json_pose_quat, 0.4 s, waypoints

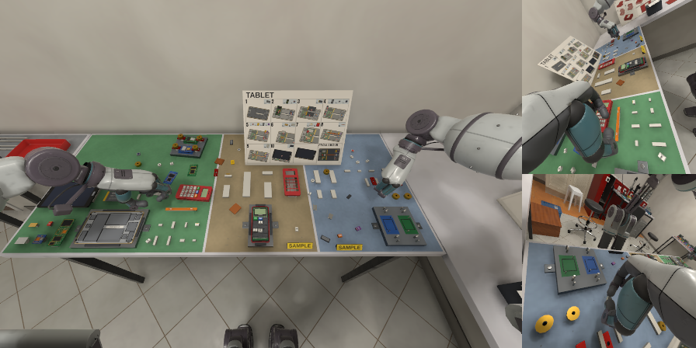R 516 -450 47, 1 0 -100, -73 69 -1, 0, tips 24 41 134, 28 69 136, 9 54 83. L 429 343 114, 0 0 -100, -44 90 0, 12, tips 24 -35 133, 26 -81 135, 9 -54 92. Base. Head 0 53. Camera 122 0 666, 60 0 -80, 0 -100 0
{"right": {"position": [0.516, -0.450, 0.047], "rotation": [0.003, -0.395, 0.919, -0.002], "gripper": 0.000, "thumb": [0.024, 0.041, 0.134], "index": [0.028, 0.069, 0.136], "middle": [0.009, 0.054, 0.083]}, "left": {"position": [0.429, 0.343, 0.114], "rotation": [0.002, -0.229, 0.974, -0.002], "gripper": 0.012, "thumb": [0.024, -0.035, 0.133], "index": [0.026, -0.081, 0.135], "middle": [0.009, -0.054, 0.092]}, "base": [0.000, 0.000, 0.000], "head": [0.001, 0.921]}

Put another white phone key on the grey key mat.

{"right": {"position": [0.490, -0.347, 0.058], "rotation": [0.003, -0.298, 0.954, -0.002], "thumb": [0.025, 0.046, 0.132], "index": [0.028, 0.064, 0.134], "middle": [0.009, 0.055, 0.082]}, "left": {"position": [0.428, 0.343, 0.114], "index": [0.025, -0.081, 0.135]}}
